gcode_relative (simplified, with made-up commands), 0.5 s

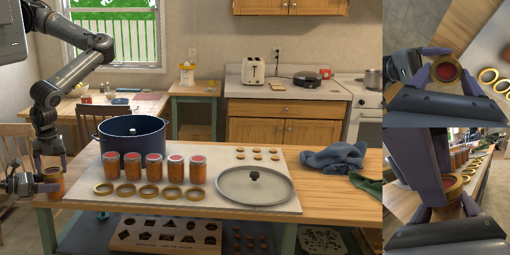R 249 -49 56, 73 65 -20, 67 -74 0, 68. L 247 -51 107, 0 0 -100, 86 51 0, 73. Base. Camera 985 -993 665, -22 91 -34, 97 23 0

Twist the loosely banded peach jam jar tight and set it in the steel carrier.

T1 G91 G1 X0.2 Y0.7 Z0.0 A0.1 B-0.1 C9.1 S58.4
T2 G91 G1 X-0.6 Y0.2 Z-1.1 A-0.1 B-0.1 C-58.8 S62.8
